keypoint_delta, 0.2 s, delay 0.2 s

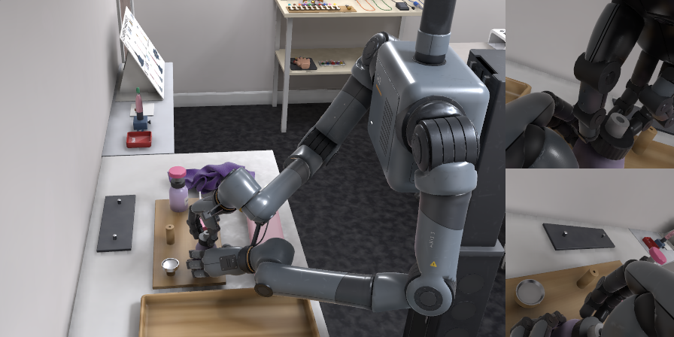R -98 893 1155, -1 100 0, -66 -1 75, 30, tips 14 24 123, 25 67 124, 6 74 125, -14 42 56. L -94 947 1158, -36 53 77, 91 1 42, 46, tips 15 -15 123, 26 -76 125, 6 -79 124, -15 -75 121. Base. Camera 1002, 1 51 86, 100 -2 0

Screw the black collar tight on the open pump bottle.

R499499501484500513517501489t509525492i499492498m500483494r500499501 L499505498486500493514502504t506466491i499518496m500510498r499504500 B500500500
